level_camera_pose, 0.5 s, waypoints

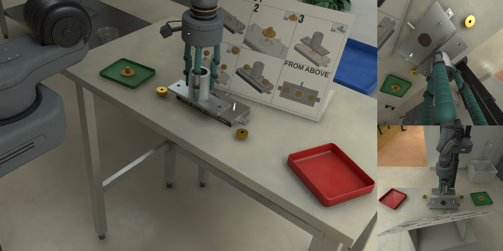R 53 621 982, 0 100 0, 75 0 -66, 54. Base. Camera 722, 3 61 79, 100 -4 0
R513655496500600500575500434054 B500500500

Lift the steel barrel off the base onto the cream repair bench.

R509655491500600500575500434045
